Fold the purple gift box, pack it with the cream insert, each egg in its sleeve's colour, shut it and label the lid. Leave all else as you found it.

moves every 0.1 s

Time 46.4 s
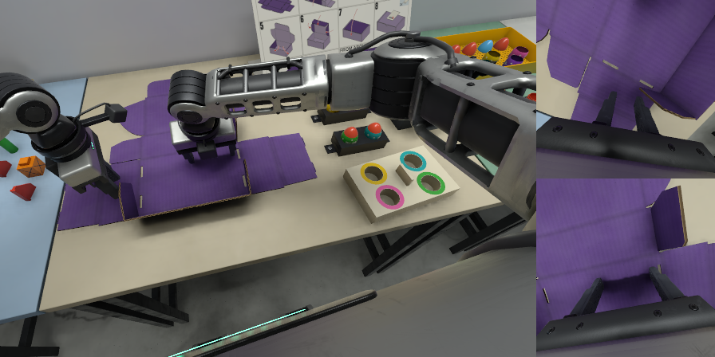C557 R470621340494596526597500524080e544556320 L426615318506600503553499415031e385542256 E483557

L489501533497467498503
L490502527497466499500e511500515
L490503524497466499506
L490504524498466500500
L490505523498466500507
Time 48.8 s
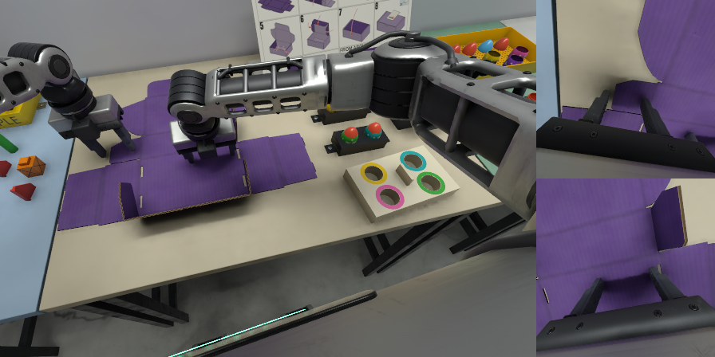C557 R470621340494596526597500524080e544556320 L417622343506600502597493524055e402547274 E483557

L510505504
L509503504500501500500
L506501503499501503500
L505497502498501509500
L506495503496501515500
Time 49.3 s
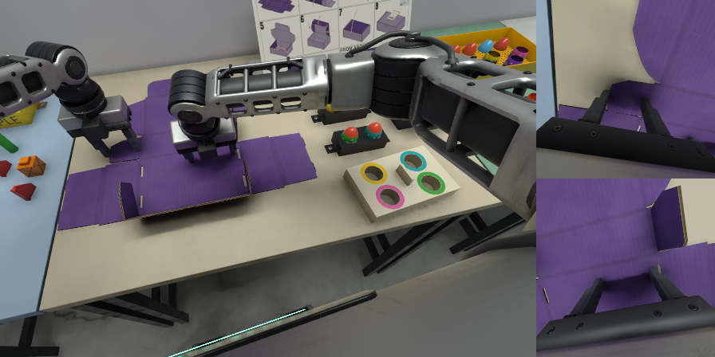C557 R470621340494596526597500524080e544556320 L419621343498600500597502524056e405547276 E483557

L507493503495500520500
L508492503495500523500
L510492503494501524500
L510492503494501522500
L506491502498500509500
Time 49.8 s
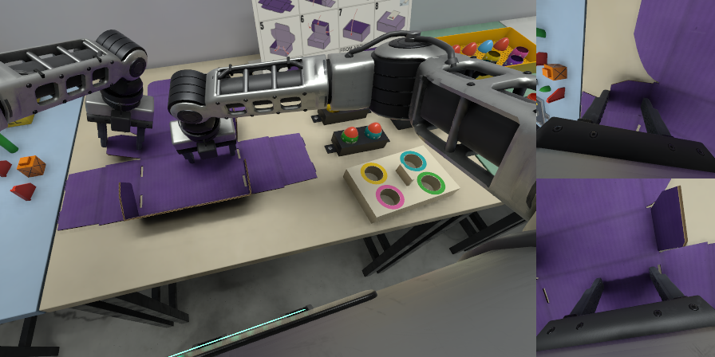C557 R470621340494596526597500524080e544556320 L420616344457590490587544521056e421544286 E483557

L500491501502500493500e484488495
L494492499504500480500
L492493499506500473505
L494498500507500469500
L496501501507500470500
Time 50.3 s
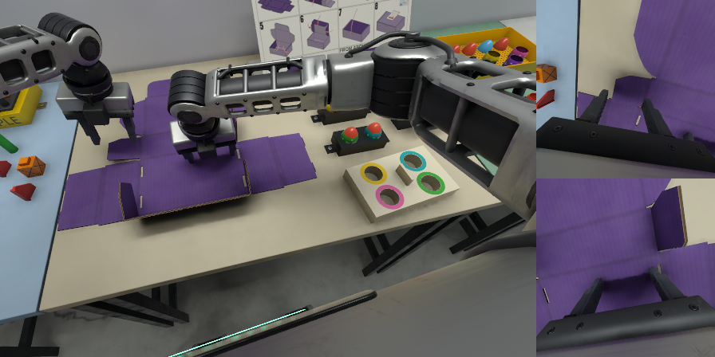C557 R470621340494596526597500524080e544556320 L419612343489599498597511523060e405541278 E483557

L497502501504500481500
hold
L500502502500500499500
hold
hold
hold
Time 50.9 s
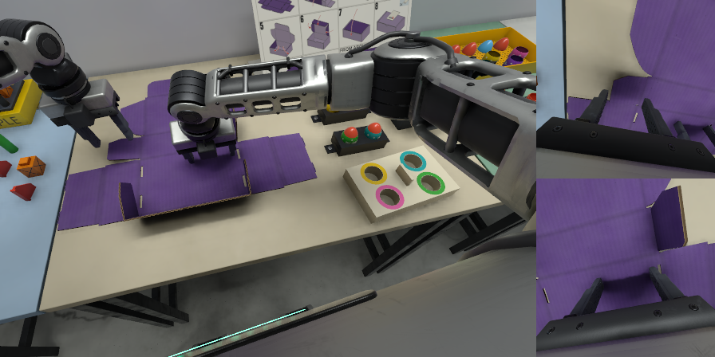C557 R470621340494596526597500524080e544556320 L418613343506600502597493524060e400543274 E483557

L498518501
L498531501
L503525502
L508505504
L511489504
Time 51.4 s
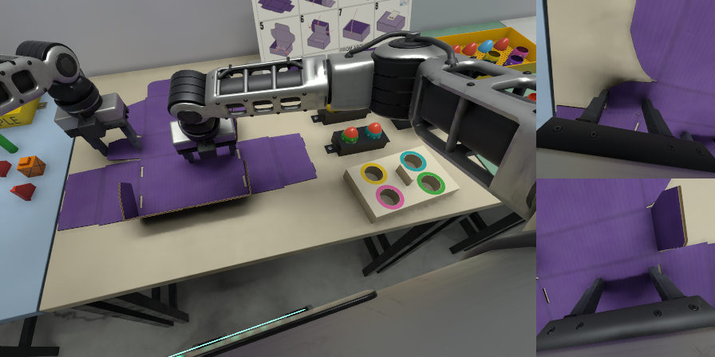C557 R470621340494596526597500524080e544556320 L419620344506600502597494524060e403548275 E483557

L512480504e499487503
L518478505e502487506
L524479507e506489507
L529484508e510492509
L530490508e512494509
